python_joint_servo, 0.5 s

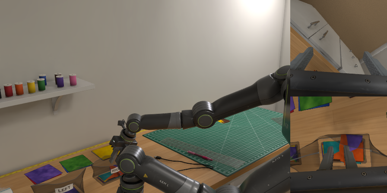R joints 63 10 25 7 -58 -126, 807 -238 965, 47 -4 -88, -67 -66 -33, 22. L joints 49 11 69 14 -116 8, 641 235 1015, 0 0 -100, 0 100 0, 110. Torso joints 825. Camera 491 1026 1648, 13 -95 -29, -99 -13 -3
right.servo_j([1.092, 0.172, 0.436, 0.130, -1.018, -2.198])
right.gripper.move(0.022)
left.servo_j([0.847, 0.198, 1.203, 0.239, -2.025, 0.147])
left.gripper.move(0.110)
torso.move(0.825)

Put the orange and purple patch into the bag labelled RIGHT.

right.servo_j([0.946, 0.171, 0.892, 0.100, -1.280, -2.162])
left.servo_j([0.846, 0.198, 1.204, 0.239, -2.026, 0.148])
